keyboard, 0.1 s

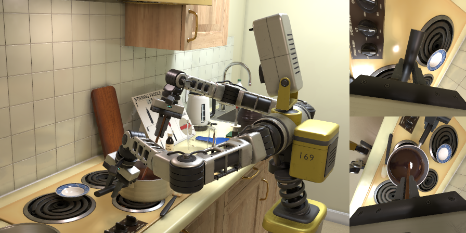R -39 434 1431, -26 96 -14, -94 -28 -19, 9. L -187 581 1246, -37 91 19, -77 -42 48, 23. Base. Camera 673, 1 25 97, 100 -4 0

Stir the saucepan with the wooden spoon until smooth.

R> d1 x9 L> x6
